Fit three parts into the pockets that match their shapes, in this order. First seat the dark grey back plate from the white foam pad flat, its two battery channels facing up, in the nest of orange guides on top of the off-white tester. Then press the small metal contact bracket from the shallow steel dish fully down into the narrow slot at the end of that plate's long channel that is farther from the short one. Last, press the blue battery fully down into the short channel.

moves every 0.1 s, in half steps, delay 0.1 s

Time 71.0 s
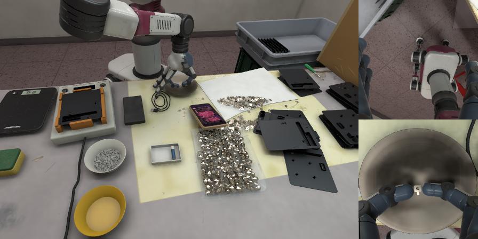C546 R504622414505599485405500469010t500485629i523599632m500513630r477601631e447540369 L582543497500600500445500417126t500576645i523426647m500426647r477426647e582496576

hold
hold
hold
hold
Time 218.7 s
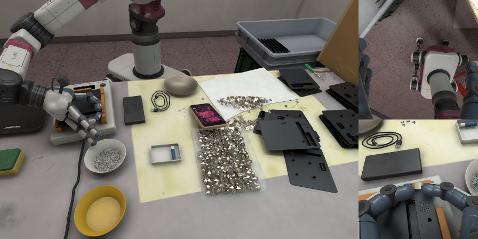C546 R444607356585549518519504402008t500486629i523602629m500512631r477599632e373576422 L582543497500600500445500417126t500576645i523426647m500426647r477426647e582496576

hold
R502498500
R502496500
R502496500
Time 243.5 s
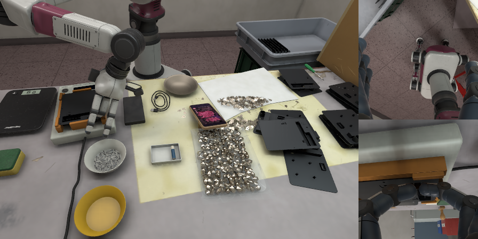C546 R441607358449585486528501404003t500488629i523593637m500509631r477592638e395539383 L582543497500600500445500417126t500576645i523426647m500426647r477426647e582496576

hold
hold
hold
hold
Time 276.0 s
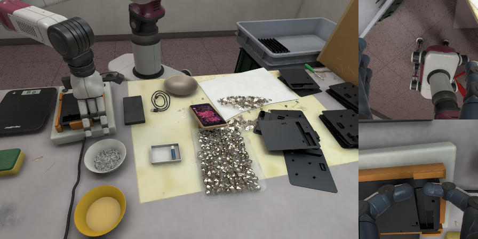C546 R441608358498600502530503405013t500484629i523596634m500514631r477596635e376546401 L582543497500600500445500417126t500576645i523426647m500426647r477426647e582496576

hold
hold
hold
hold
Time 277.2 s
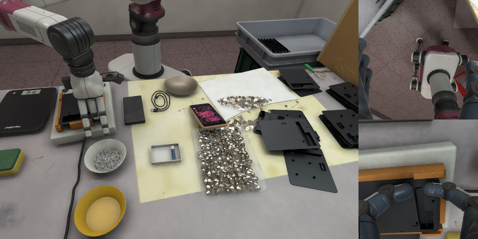C546 R441608358498600502530503405013t500484629i523596634m500514631r477596635e376546401 L582543497500600500445500417126t500576645i523426647m500426647r477426647e582496576

hold
hold
hold
hold
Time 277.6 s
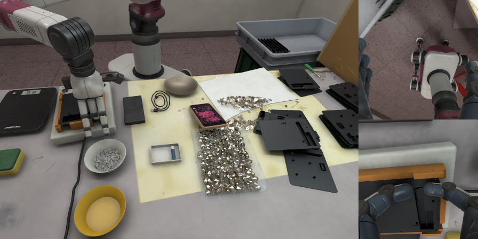C546 R441608358498600502530503405013t500484629i523596634m500514631r477596635e376546401 L582543497500600500445500417126t500576645i523426647m500426647r477426647e582496576

hold
hold
hold
hold
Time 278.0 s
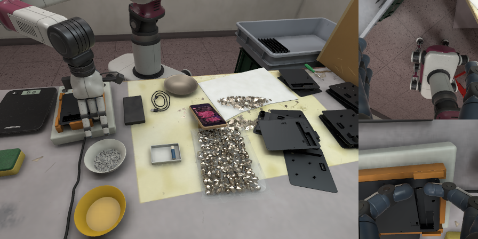C546 R441608358498600502530503405013t500484629i523596634m500514631r477596635e376546401 L582543497500600500445500417126t500576645i523426647m500426647r477426647e582496576

hold
hold
Rt500504500i500507495m500497501r500507494
Rt500505500m500495500
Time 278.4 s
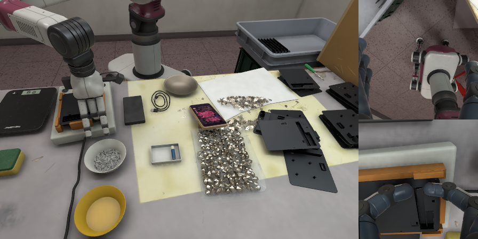C546 R441608358498600502530503405012t500484629i523598633m500514631r477597634e376546401 L582543497500600500445500417126t500576645i523426647m500426647r477426647e582496576

Rt500505500m500495500
R498502500t500504500m500495500
Rt500504500m500495500
R500500500t500499500m500499500
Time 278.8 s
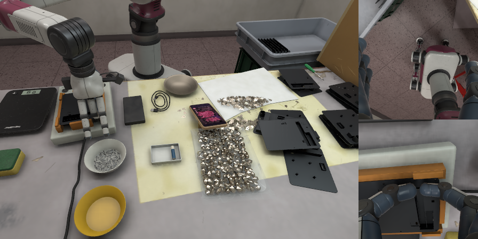C546 R441608358498600502530503405003t500489630i523602630m500509631r477602630e376546401 L582542497500600500445500417126t500576645i523426647m500426647r477426647e582496576

Rt500500498i500499501m500498498r500499501
Ri500498502r500498502
Rt500502499i500497502m500497499r500497503
hold
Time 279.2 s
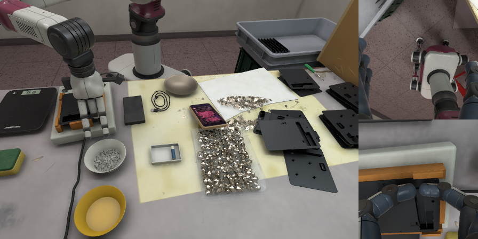C546 R441608358498600502530503405003t500488629i523600632m500509630r477601631e376546401 L582542497500600500445500417126t500576645i523426647m500426647r477426647e582496576

hold
Ri500497503r500499501
hold
hold
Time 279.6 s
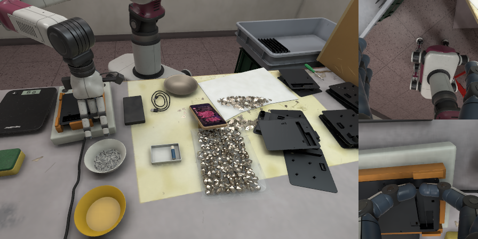C546 R441608358498600502530503405003t500488630i523598634m500509631r477599632e376546401 L582542497500600500445500417126t500576645i523426647m500426647r477426647e582496576

Ri500500499r500499501
hold
hold
hold
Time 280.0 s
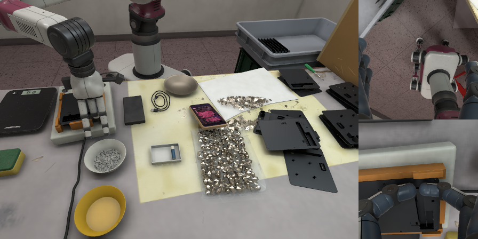C546 R441608358498600502530503405003t500488630i523594636m500509631r477598633e376546401 L582542497500600500445500417126t500576645i523426647m500426647r477426647e582496576

hold
hold
hold
hold
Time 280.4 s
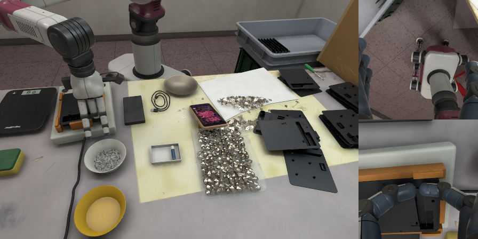C546 R441608358498600502530503405003t500488630i523593637m500509631r477598633e376546401 L582543497500600500445500417126t500576645i523426647m500426647r477426647e582496576

hold
hold
hold
hold
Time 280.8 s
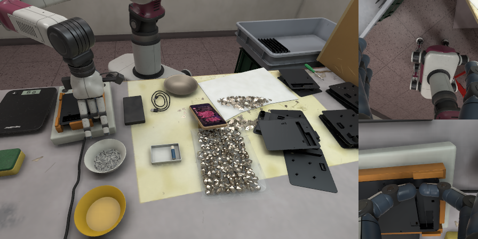C546 R441608358498600502530503405003t500488630i523593637m500509631r477598633e376546401 L582543497500600500445500417126t500576645i523426647m500426647r477426647e582496576

hold
hold
hold
hold
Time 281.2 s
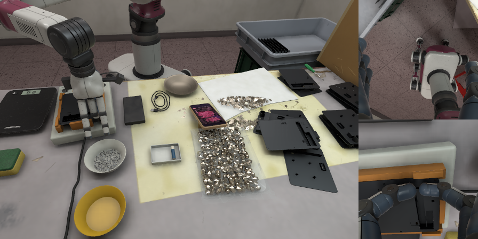C546 R441608358498600502530503405003t500488630i523593637m500509631r477598633e376546401 L582543497500600500445500417126t500576645i523426647m500426647r477426647e582496576

hold
R500502500
hold
hold
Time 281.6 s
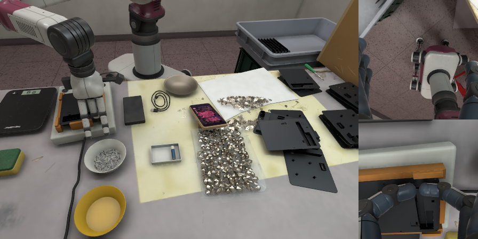C546 R441608358498600502530503405003t500488630i523593637m500509631r477598633e376546401 L582542497500600500445500417126t500576645i523426647m500426647r477426647e582496576

R500504500
hold
hold
hold
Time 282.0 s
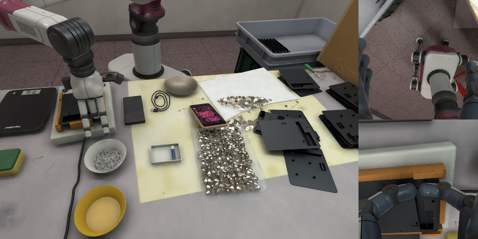C546 R441608358498600502530503405003t500488629i523593637m500509631r477598633e376546401 L582543497500600500445500417126t500576645i523426647m500426647r477426647e582496576

hold
hold
hold
hold
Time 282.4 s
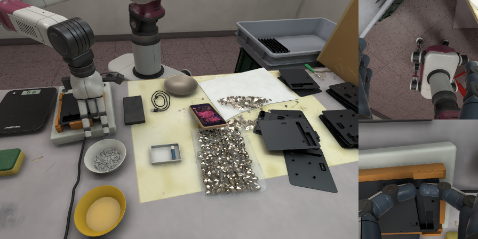C546 R441608358498600502530503405003t500488629i523593637m500509631r477598633e376546401 L582543497500600500445500417126t500576645i523426647m500426647r477426647e582496576

hold
hold
hold
hold
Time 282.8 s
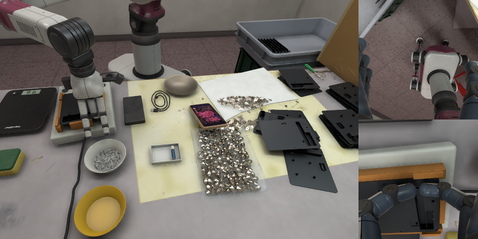C546 R441608358498600502530503405003t500488629i523593637m500509631r477598633e376546401 L582543497500600500445500417126t500576645i523426647m500426647r477426647e582496576

hold
hold
hold
hold
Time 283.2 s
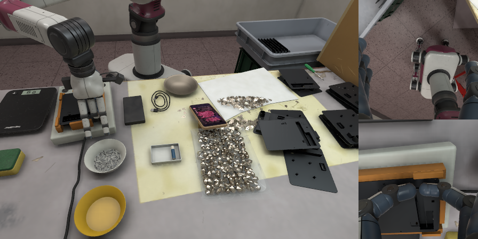C546 R441608358498600502530503405003t500488629i523593637m500509631r477598633e376546401 L582543497500600500445500417126t500576645i523426647m500426647r477426647e582496576

hold
hold
hold
hold
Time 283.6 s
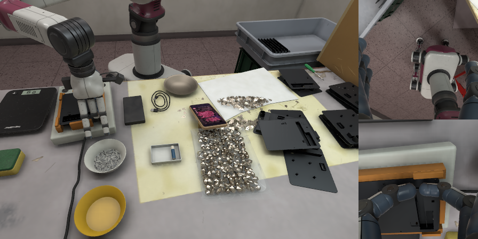C546 R441608358498600502530503405003t500488629i523593637m500509631r477598633e376546401 L582543497500600500445500417126t500576645i523426647m500426647r477426647e582496576

hold
hold
hold
hold
